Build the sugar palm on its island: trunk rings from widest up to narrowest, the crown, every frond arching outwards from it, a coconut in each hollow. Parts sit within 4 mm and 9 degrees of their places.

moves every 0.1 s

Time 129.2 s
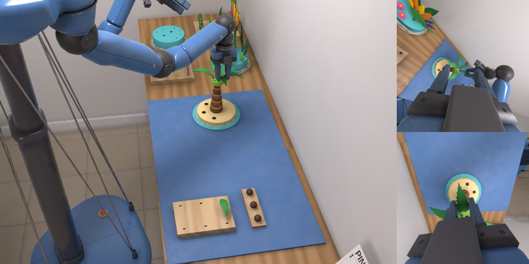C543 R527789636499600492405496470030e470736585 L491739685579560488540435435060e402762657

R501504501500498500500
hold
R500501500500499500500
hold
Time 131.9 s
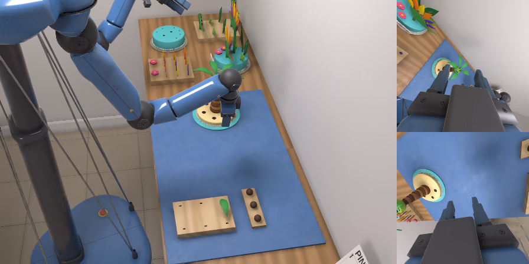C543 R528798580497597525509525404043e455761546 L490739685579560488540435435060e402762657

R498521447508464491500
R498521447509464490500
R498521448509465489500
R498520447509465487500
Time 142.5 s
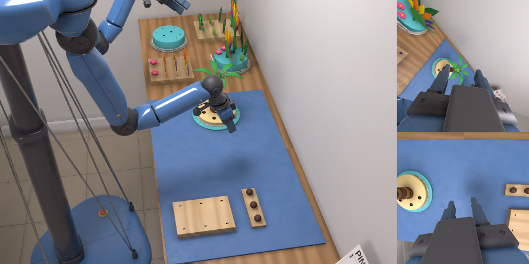C543 R534806579531594514535502406039e442766545 L491739685579560488540435435060e402762657

R519528452499515500500
R519527452499515500500
R519527452499514500500
R519527452499513499500
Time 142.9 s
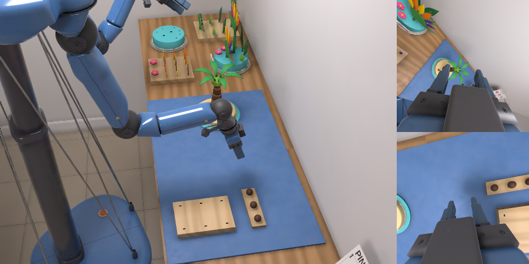C543 R543819558533594506514501401039e444765541 L490739685579560488540435435060e402762657

R520526452499511499500
R519524453499510499500
R517521456499508499500
R513516466
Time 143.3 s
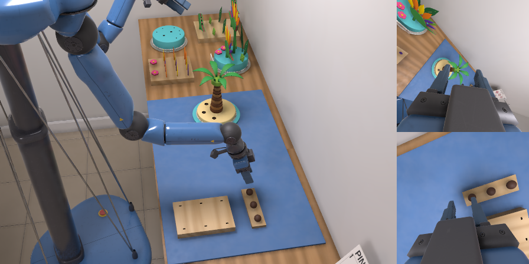C543 R551829538534594501500500400039e451763537 L491739685579560488540435435060e402762657

R509510477
R505504488499501500500
R502501495
hold
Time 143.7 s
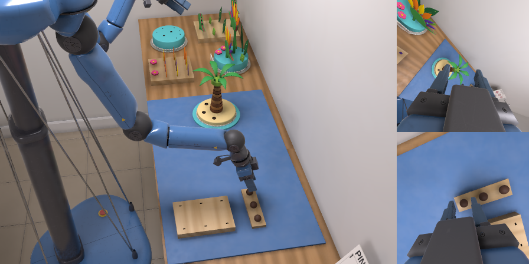C543 R553832533534594500499500400039e454762536 L491739685579560488540435435060e402762657

hold
hold
R500504500
R501509500501499500500
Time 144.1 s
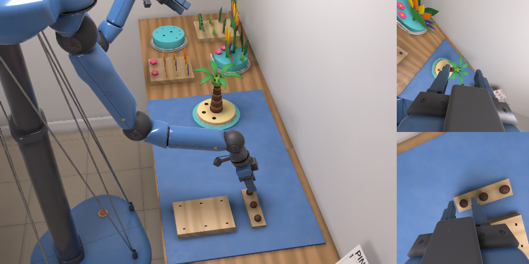C543 R553832533534594499499500400039e454762536 L490739685579560488540435435060e402762657

R501512500
R501514500
R500515500
R500513500500500500496
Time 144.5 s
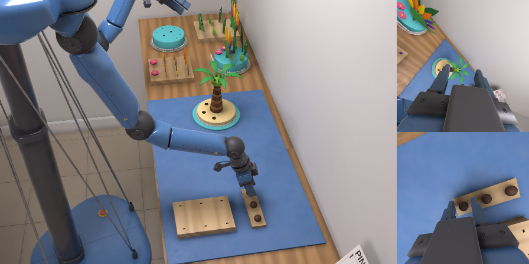C543 R553839533534594501500501400039e456761535 L491739685579560488540435435060e402762657

R500510500
R500507500
hold
R500500500500500499496
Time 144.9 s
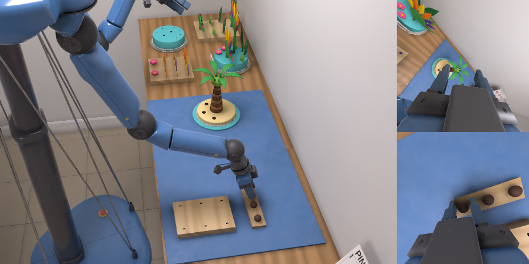C543 R553842533534594501500501400031e457761535 L491739685579560488540435435060e402762657

hold
R499500500500500500496
hold
R500500500500500500496
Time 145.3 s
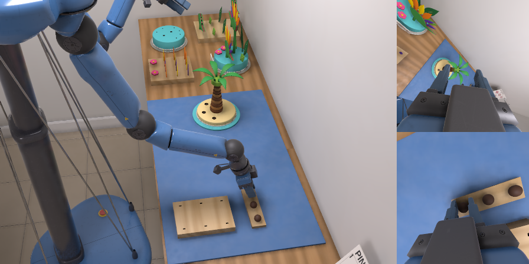C543 R553842533534594501500501400025e457761535 L490739685579560488540435435060e402762657

hold
R500500500500500500496
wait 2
R500493500
R499485502
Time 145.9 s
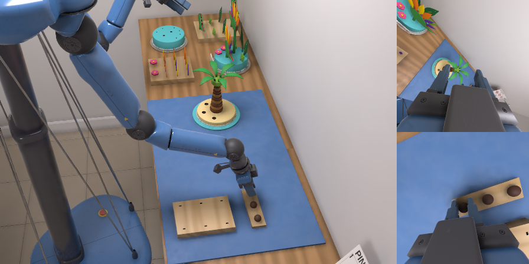C543 R553841533534594501500501400024e457761535 L491739685579560488540435435060e402762657

R495476512500497501500
R490471525500493501500
R484474540501488500500
R479481552502484501500
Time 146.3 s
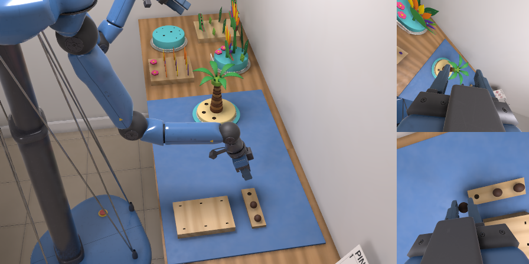C543 R548829546533594506514501401024e450764538 L491739685579560488540435435060e402762657

R478487558502481501500
R478492559502480500500
R478495560503478499500
R477497561503477498500
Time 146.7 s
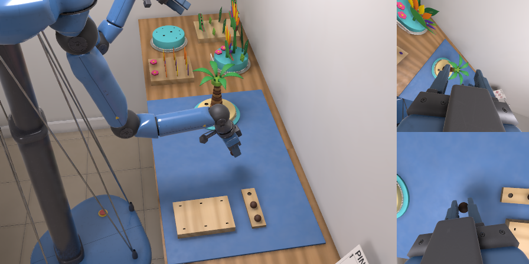C543 R538825572530594518543503410024e443766542 L491739685579560488540435435060e402762657

R478498561503477497500
R478500561503478497500
R479501561504478497500
R480502561504479496500
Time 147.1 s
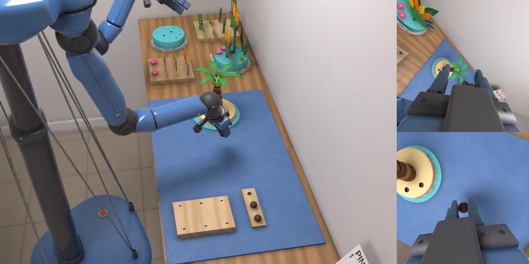C543 R528825599527591532571504429024e441766546 L490739685579560488540435435060e402762657

R482504561504480495500
R483505561504482495500
R486507559503484495500
R489508556503487496500
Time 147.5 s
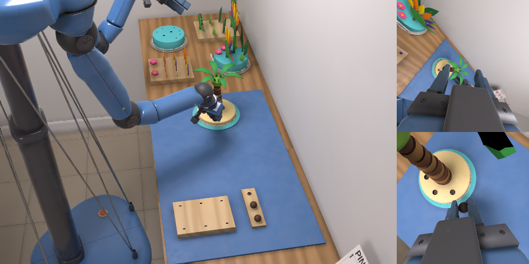C543 R521828625524588542587501450024e443764553 L491739685579560488540435435060e402762657

R495508544502492497500
R500508529
R502505515
hold
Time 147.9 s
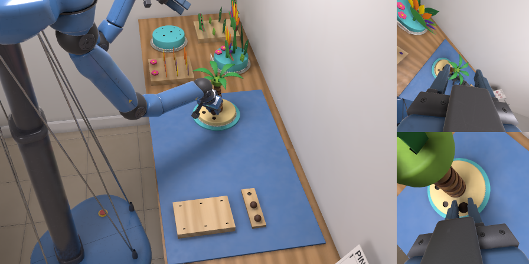C543 R521831636523587544589500454024e448761560 L491739685579560488540435435060e402762657

R501500500
hold
hold
hold
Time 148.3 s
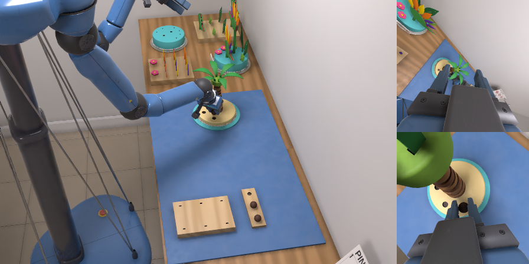C543 R521831636523587544589500454024e448761560 L490739685579560488540435435060e402762657

R500503500
R500506500
R500508499
R500508499
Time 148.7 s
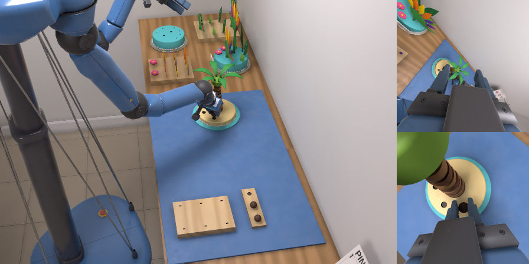C543 R521834636523587544589500454024e448761561 L491739685579560488540435435060e402762657

R500508500
R500507500
R499505500
R499503500500500500510
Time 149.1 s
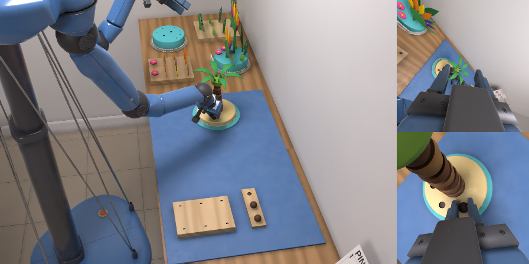C543 R521837636523587544589500454024e449760561 L491739685579560488540435435060e402762657

R500501500500500500506
R500500500
hold
hold
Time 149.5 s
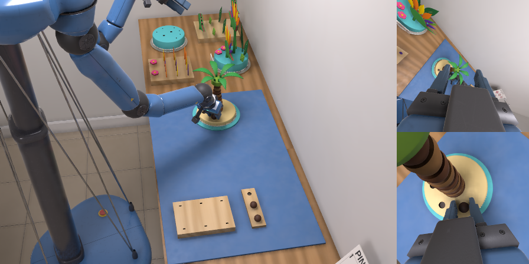C543 R521837636523587544589500454030e449760561 L491739685579560488540435435060e402762657

hold
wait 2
R499493497
R497487493
R497484483500501501500
